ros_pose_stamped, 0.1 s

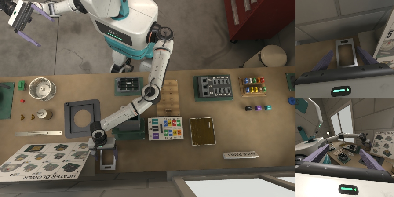R 320 -276 340, 14 99 -7, 93 -16 -33, 128. L 738 239 53, 50 27 -82, 48 -88 0, 99. Base. Camera 529 396 1095, -19 -10 -98, -46 89 0
right_pose: {position: {x: 0.3202, y: -0.2757, z: 0.3405}, orientation: {x: -0.625, y: -0.380, z: -0.432, w: 0.527}}
right_gripper: {position: 0.1280}
left_pose: {position: {x: 0.7381, y: 0.2387, z: 0.0534}, orientation: {x: -0.925, y: -0.233, z: -0.291, w: 0.075}}
left_gripper: {position: 0.0990}
base: {forward: 0.0000, left: 0.0000, turn_left: 0.000}

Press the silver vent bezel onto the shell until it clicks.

right_pose: {position: {x: 0.3201, y: -0.2758, z: 0.3405}, orientation: {x: -0.625, y: -0.380, z: -0.432, w: 0.527}}
left_pose: {position: {x: 0.7378, y: 0.2382, z: 0.0530}, orientation: {x: -0.925, y: -0.232, z: -0.290, w: 0.074}}
